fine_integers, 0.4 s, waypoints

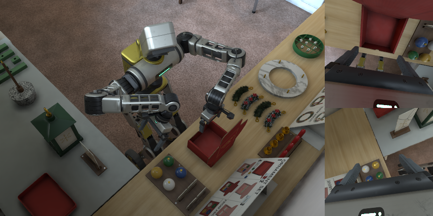R 328 -305 1148, -9 -54 -84, -98 17 0, 110. L 431 -8 1048, 0 0 -100, 0 -100 0, 110. Base. Camera 795 -673 2299, -39 38 -84, 70 71 -1
32809,-30461,114841,17060,-20358,5093,11000,43144,-764,104795,31412,6,0,11000,0,0,0

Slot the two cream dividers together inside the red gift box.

40158,-29985,109008,19432,-21329,3049,7000,43136,-764,104795,31413,2,1,11000,0,0,4
